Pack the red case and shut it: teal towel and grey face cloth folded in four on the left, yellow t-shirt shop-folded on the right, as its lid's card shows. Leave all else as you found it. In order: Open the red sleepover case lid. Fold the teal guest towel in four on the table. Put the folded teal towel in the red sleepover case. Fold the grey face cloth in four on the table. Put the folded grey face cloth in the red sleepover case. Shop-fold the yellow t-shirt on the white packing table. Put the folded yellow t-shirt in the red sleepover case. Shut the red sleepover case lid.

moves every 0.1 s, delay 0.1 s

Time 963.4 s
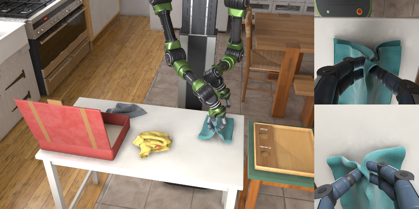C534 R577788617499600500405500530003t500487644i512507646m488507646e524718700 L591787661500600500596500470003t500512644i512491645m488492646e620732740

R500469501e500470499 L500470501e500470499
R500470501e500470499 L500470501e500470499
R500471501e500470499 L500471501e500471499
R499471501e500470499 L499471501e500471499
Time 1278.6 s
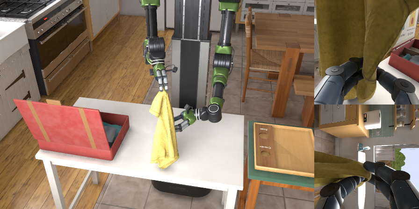C534 R505694567515524404503403476000t500495645i512503646m488504648e492711689 L514758580417521448447501585000t500508646i512498647m488497648e588714672

R493499506 L519493502495498494500
R492499507500501500500 L523491502494498492500
R490499507 L525488502493498491500
R490499507499501500500 L526487502492498490500
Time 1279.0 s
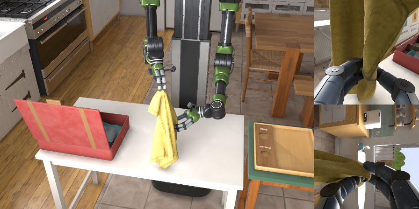C534 R503694569514524404503403476000t500495645i512503646m488504648e491711690 L520756580420524445446511583000t500508646i512498647m488497647e591716678

R489499507 L526486501492498490500
R488499508 L525485502491498489500
R487498508499501500500 L523483501491497488500
R487499509 L521481501490497488500
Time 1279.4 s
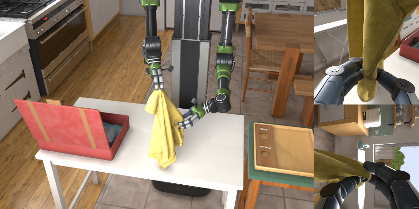C534 R499694571514523404503403477000t500495645i512503646m488504648e490712692 L528752580424528441446524581000t500507646i512498647m488497647e593718684

R487499509 L518479499490496488500
R487499509500501500500 L516479499490497488500
R486499509 L514478498490497487500
R486499508 L513477499490497487500
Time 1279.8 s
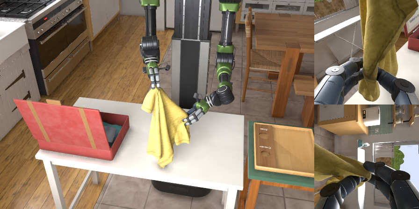C534 R496694573513523404503403477000t500495645i512503646m488504648e489713694 L533747580429531436447537576000t500507646i512499647m488497647e594718687

R485500508499501500500 L511475498490497487500
R486499508 L510474499490497487500
R486499509 L509474499490497487500
R487499509 L509473500490497487500
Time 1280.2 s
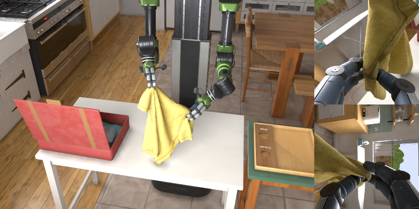C534 R491694575512523403503403478000t500495645i512503646m488504648e487714696 L537739579437533430452554569000t500507646i512499647m488497647e594719691

R487500508500501500500 L508473500490497487500
R487500508 L507472500490497487500
R487499508499501500500 L506472500489497487500
R487499508 L505471500489497488500
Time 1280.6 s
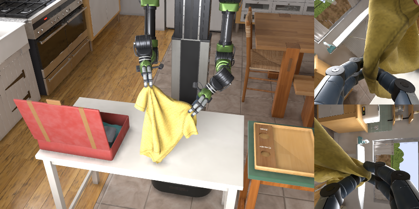C534 R487694577511523403502403477000t500495645i512503646m488504648e487714697 L539732578442534426457565563000t500507646i512499647m488497647e594719692

R487499508499501500500 L503471501489497488500
R487500508 L502471501490497488500
R487500508 L501471501490497487500
R488500508 L500471501490497487500
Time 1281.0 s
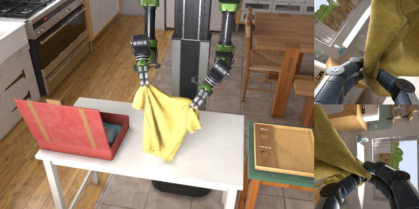C534 R483694579510522403502402478000t500495645i512503646m488504648e486715699 L540723578449533420465577554000t500507646i512499647m488497647e594719693

R489500508 L499470500489496487500
R489500508499501500500 L499470500489496487500
R489500508 L498470500490497487500
R489501507 L497470500490497487500
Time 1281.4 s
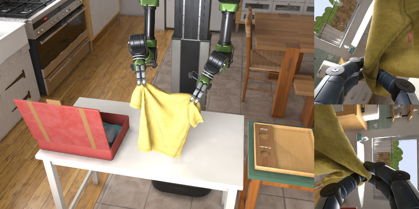C534 R480694581510522403502402479000t500495645i512503646m488504648e485715701 L540715578457530415474586544000t500507646i512499647m488497647e592719692

R490501507 L497469499490497488500
R490501507 L496470499490497488500
R491501507500501500500 L496470499490497488500
R491500507 L495471499490497488500
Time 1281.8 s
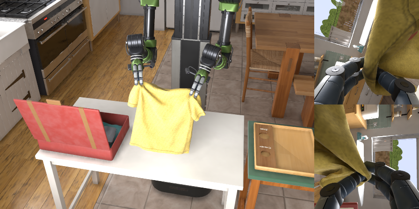C534 R476695583509521403502402479000t500495645i512503646m488504648e484716703 L539706577463527411485593534000t500507646i512499647m488497647e590719690

R492500506 L495473499491497489500
R493500506 L495477500493498490500
R495501505 L496482500494498493500
R497500504 L497486501496499495500
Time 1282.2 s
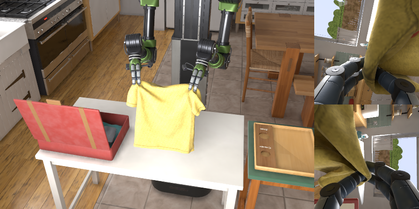C534 R474695585509521403502402479000t500495645i512503646m488504648e483716704 L538697576468522408496597525000t500507646i512499647m488497647e587718687

R498500503499500500500 L499491501497499497500
L500495501
L500498501499500499500
hold
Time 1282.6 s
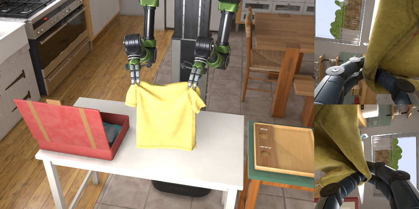C534 R473695585509521403502402479000t500495645i512503646m488504648e483716705 L537695576470521407498597523000t500507646i512499647m488497647e586718686

hold
hold
hold
R501499501
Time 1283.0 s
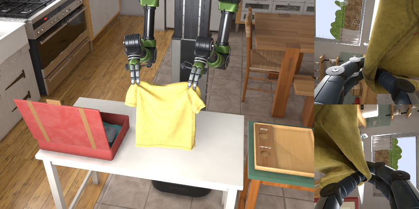C534 R473695585508521402502402480000t500495645i512503646m488504648e483716705 L537695576469521407499597522000t500507646i512499647m488497647e586718686

R502499501
hold
hold
hold
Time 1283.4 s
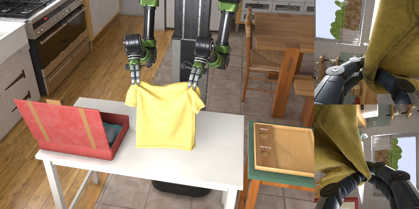C534 R473695585508521403502402479000t500495645i512503646m488504648e483716705 L537695576469521407499597522000t500507646i512499647m488497647e586718686

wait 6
R500499501 L500499501
R498499502 L498499501 B500500502
R495499503500501500500 L495499501500501500500 B500501503
R493499504 L492499501 B499501505
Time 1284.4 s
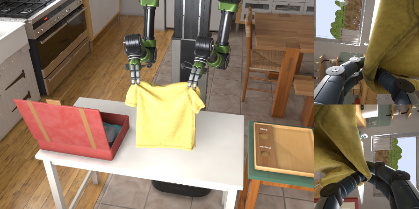C534 R473695585509521403502402480000t500495645i512503646m488504648e483716705 L537695576470521407499597522000t500507646i512499647m488497647e586718686

R490499505500502500500 L489499501500502500500 B499502507
R487499506500502500500 L486499502500502500500 B499502509
R483499508500503500500 L483499502500503500500 B499503511
R480499508500503500500 L479499501500503500500 B498503513
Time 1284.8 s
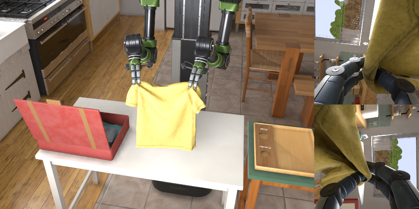C534 R474695585509521403502402479000t500495645i512503646m488504648e484717704 L538695576470521407498597523000t500507646i512499647m488497647e587717686

R477499509500504500500 L476499501500504500500 B498503514
R475499511500504501500 L473499502500504500500 B498503515
R472499512500505501500 L470499502500505500500 B498504517
R469499513500505500500 L467499502499505500500 B498504519
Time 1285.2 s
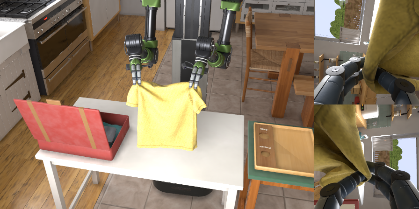C534 R475695584509521403502402479000t500495645i512503646m488504648e486717703 L539695576470521407498597523000t500507646i512499647m488497647e588717686

R467499513500505500500 L466499502500505500500 B498505520
R465500514500506500500 L464500502500506500500 B497505521
R463500515500506500500 L461499502500506500500 B497505522
R462499516500507500500 L460499502500506500500 B497505523
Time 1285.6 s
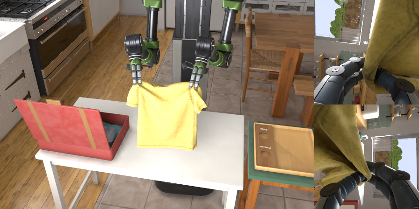C534 R475695584510521403502402479000t500495645i512503646m488504648e488717702 L539695576471521407498597523000t500507646i512499647m488497647e590716687

R460498517499507500500 L457499502500507500500 B497505523
R458499516500507500500 L456499501500507500500 B497506524
R457499517500507500500 L455499502500507500500 B497506525
R457499517500507500500 L455499502499507500500 B497506526
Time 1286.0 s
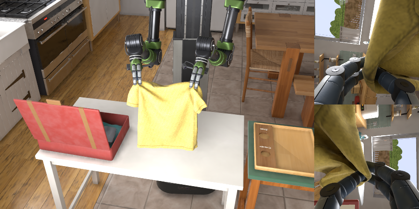C534 R475695584509521403502402479000t500495645i512503646m488504648e491718702 L539695576471521407499597523000t500507646i512499647m488497647e591714687

R457499517500507501500 L455499502499507500500 B496505526
R456499518500507501500 L453499503500508500500 B497506526
R455499519500507501500 L452499503500508500500 B497506526
R455499519500507500500 L453499503500508500500 B497506526
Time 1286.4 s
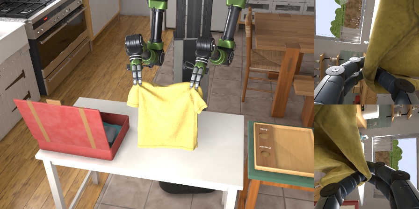C534 R475695584510521403502402479000t500495645i512503646m488504648e495718700 L539695576471521407499597522000t500507646i512499647m488497647e593711689

R456499517500507500500 L454499502500507500500 B496506526
R456499518499507500500 L454499502500507500500 B497506525
R457499518499508500500 L455498503500507501500 B497505525
R458499517500507500500 L456499503500507501500 B497505524
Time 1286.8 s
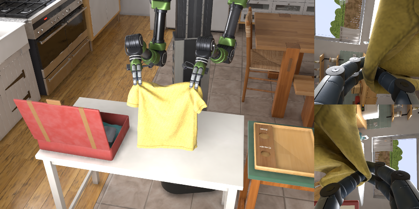C534 R475695584510521403502402479000t500495645i512503646m488504648e497718699 L539695576471521407499597522000t500507646i512499647m488497647e593709690

R459499516500507500500 L457499502500507500500 B497505524
R461498516500507500500 L458499502500507500500 B497506523
R463499516500507500500 L461499502500506500500 B497505522
R465499515500506500500 L463499502500506500500 B497505520
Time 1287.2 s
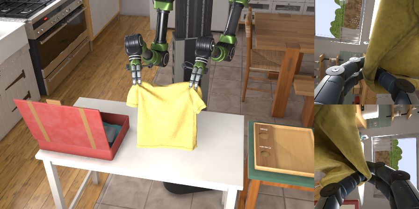C534 R475695584509521403502402479000t500495645i512503646m488504648e500718697 L539695576471521407499597523000t500507646i512499647m488497647e594706691

R466499514500505501500 L465499503500505500500 B498504519
R468499513500505501500 L466499502500505500500 B498504518
R470499512500505500500 L469499502500505500500 B498504517
R473499511500505500500 L471499501499505500500 B498504515
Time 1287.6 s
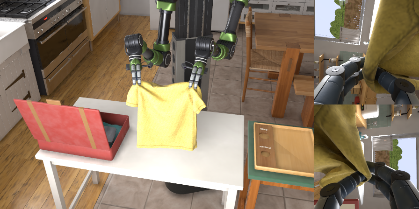C534 R474695585509521403502402479000t500495645i512503646m488504648e503718696 L538695576471521407499597523000t500507646i512499647m488497647e594704692

R476498511500504500500 L475499502499504500500 B498503514
R479498510500503500500 L478498502500504500500 B498502512
R481499509500503500500 L480498502500503500500 B499502510
R484499507 L483498502500503500500 B499502508
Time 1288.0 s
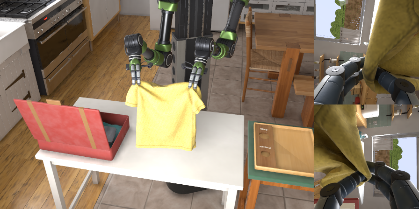C534 R474695585509521403502402479000t500495645i512503646m488504648e505718695 L538695576470521407499597522000t500507646i512499647m488497647e594701693

R488499506499502500500 L487500502 B499502507
R492499505 L491500501 B499501505
R494498505 L494498502 B500501503
R497499503500501500500 L497498502500501500500
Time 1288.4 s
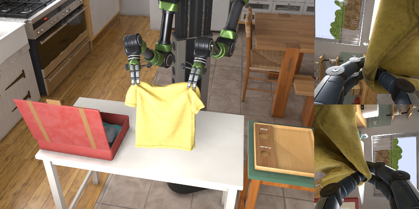C534 R473695585509521403501402479000t500495645i512503646m488504648e505718695 L537695576470521407499597523000t500507646i512499647m488497647e594701693

hold
R500499501
hold
hold
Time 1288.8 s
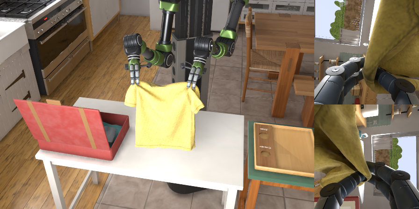C534 R473695585508521403501402479000t500495645i512503646m488504648e505718695 L536695576469521407499597523000t500507646i512499647m488497647e593700693

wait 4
R502499501 L502499501
R504499500 L504499501 B500500498
R507499499500499500500 L507499501500499500500 B500499496
R510499498 L510499501 B500499494
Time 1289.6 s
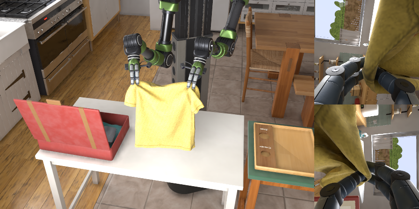C534 R472695585507521402501402479000t500495645i512503646m488504648e505718695 L536695576469521407499597523000t500507646i512499647m488497647e593700693

R512499497500498500500 L512499501500498500500 B500499493
R515499495500497500500 L516499500500497500500 B500498491
R519499494 L520498500 B500498489
R521499492500496500500 L523499499500497500500 B499497487
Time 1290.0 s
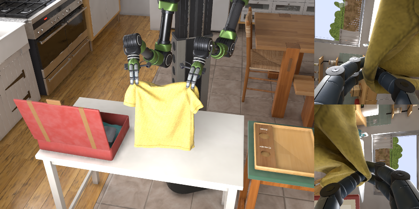C534 R472695586507521403501402479000t500495645i512503646m488504648e504718695 L535695576469522408499597523000t500507646i512499647m488497647e593701693

R524499491500496500500 L525499499500496500500 B499497486
R527498490499495500500 L528499499499496500500 B500497485
R529498489499495500500 L530499499499495500500 B500497483
R533499487500495500500 L534499498500495500500 B499497481
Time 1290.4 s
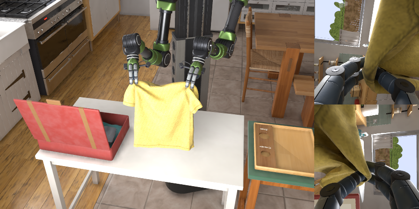C534 R471695586507521402501402479000t500495645i512503646m488504648e502718697 L535695577468521408499597523000t500507646i512499647m488497647e592702692

R535499486500495500500 L536499498500495500500 B499496480
R536499486500495500500 L538499498500494500500 B500496479
R538499486500494500500 L540499498500494500500 B500496478
R540499484500494500500 L542499497500494500500 B499496477
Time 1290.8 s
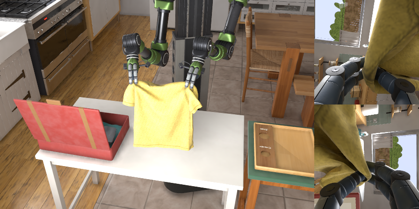C534 R470695586507521402501402479000t500495645i512503646m488504648e499718698 L534695577468521408499597523000t500507646i512499647m488497647e592704691

R542499484500493500500 L544499497500494500500 B499495477
R544498483499493500500 L545499498499493500500 B499495476
R544498483499493500500 L546498498499493500500 B500495475
R545499482500493500500 L547499497500493500500 B500495474
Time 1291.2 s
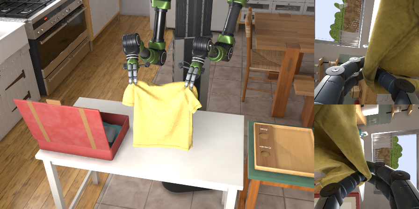C534 R470695587507521402501402479000t500495645i512503646m488504648e496717700 L534695577468521408499597523000t500507646i512499647m488497647e591707690

R546499482500493500500 L548499497500493500500 B500495474
R546499481500493500500 L548499496500493500500 B499495474
R547499481500493500500 L548500497500493500500 B499495474
R547498482500493500500 L549498497499493500500 B499495474
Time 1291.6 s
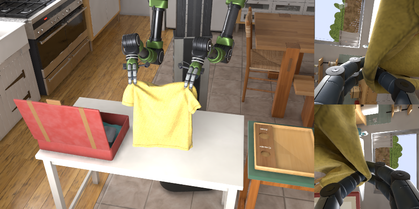C534 R470695586506521402501402479000t500495645i512503646m488504648e492717703 L533695577467521408499597523000t500507646i512499647m488497647e589709689

R546498482500493500500 L549499497500493500500 B499495474
R546498482500492500500 L548499497500493500500 B499495475
R545499482500493500500 L547499497500493500500 B499496475
R544500482500493500500 L546500497500493500500 B500496476
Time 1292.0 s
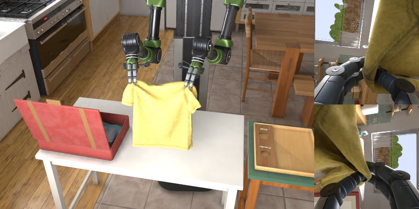C534 R470695587506521402500402479000t500495645i512503646m488504648e489716704 L533695577467522408499597523000t500507646i512499647m488497647e588711688

R543499483499493500500 L545499497500493500500 B500496476
R542498483499493500500 L544499497500493500500 B500495477
R540499483500494500500 L542499497499493500500 B499496478
R538499485500494500500 L539499498499494500500 B499496479
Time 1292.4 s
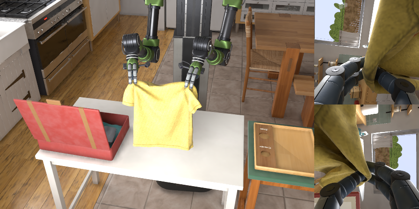C534 R470695586506521402501402479000t500495645i512503646m488504648e487716706 L534695577467522408499597523000t500507646i512499647m488497647e587712688

R536499486500494500500 L538499498499494500500 B499496480
R535499487500494501500 L536499498500495500500 B500496482
R532499487500495500500 L533499498500495500500 B500497483
R530499488500495500500 L530499497500496500500 B500497484
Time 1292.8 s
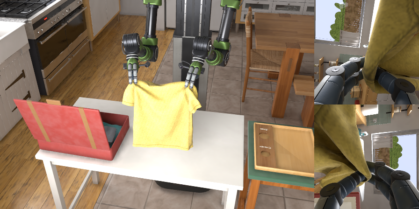C534 R470695587507521402501402479000t500495645i512503646m488504648e485715707 L534695577468521408499597523000t500507646i512499647m488497647e586714688

R527499489500496500500 L528500498500496500500 B499497486
R524499491500496500500 L525499499500496500500 B500498488
R520498493 L522499500 B500498489
R518498494499497500500 L519499499500497500500 B500498491
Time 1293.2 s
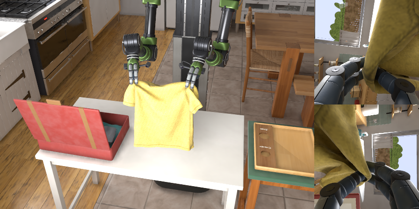C534 R471695586507521403501402479000t500495645i512503646m488504648e484714707 L535695577468521408499597523000t500507646i512499647m488497647e585715688

R515499494 L516499499 B499498493
R512499496 L511499500500498500500 B500499495
R508499498500499500500 L509499500 B500500496
R505499499
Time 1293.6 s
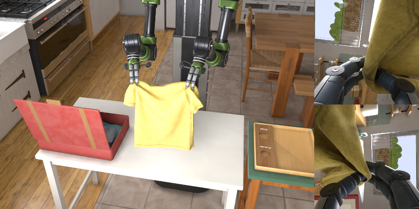C534 R472695586507520402501402480000t500495645i512503646m488504648e484714708 L535695577468521408499597523000t500507646i512499647m488497647e585715688

hold
hold
hold
L500499502
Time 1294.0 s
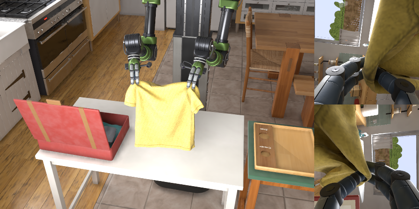C534 R472695586507521402501402479000t500495645i512503646m488504648e484713707 L536695576468522408499597523000t500507646i512499647m488497647e585715688

hold
hold
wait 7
R501499499500501500500 L501499498
R501499496 L501499494500501499500
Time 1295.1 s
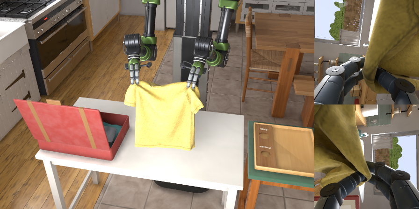C534 R472695586507521402501402479000t500495645i512503646m488504648e484713707 L536695576468522408499597523000t500507646i512499647m488497647e585715688

R502499491500503500500 L501499487499501499500
R502499488499504500500 L501499482499502498500
R503500483500506500500 L501500475499502498500
R503500480500507500500 L501501471499503497500
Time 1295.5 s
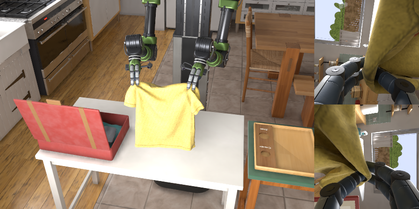C534 R473695583504521402500402479000t500495645i512503646m488504648e484713706 L536695572467521408500597523000t500507646i512499647m488497647e585714686

R504501478501508501500 L502502467499503497500
R504504477501508501500 L502503467499504496500
R504508480503509501500 L502508470501503495500
R504513485505508500500 L503514477502503494500
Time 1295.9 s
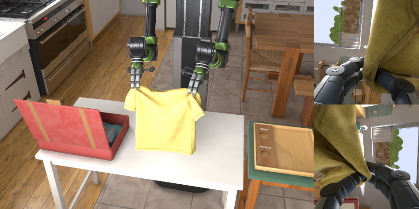C534 R473697575495522403499402478000t500495645i512503646m488504648e486710700 L537697561465522409505597522000t500507646i512499647m488497647e583711677

R503520494507506500500 L502521488504502494500
R503527502507504499500 L503527498506501495500
R502531508507501499500 L503531506507500497500
R502533511507500499500 L503533510507500497500
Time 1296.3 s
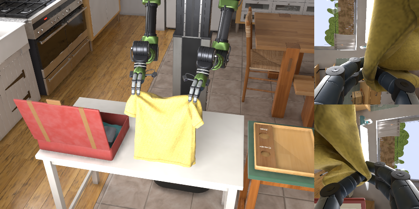C534 R474703573490528405497404472000t500495645i512503646m488504648e487710698 L537703558465528411511596526000t500507646i512499647m488497647e583710675

R502533513507499499500 L503533513506500498500
R502532514507500500500 L504532514506500498500
R503531517506500500500 L505531517505500498500
R504530520505500500500 L506529520505500498500
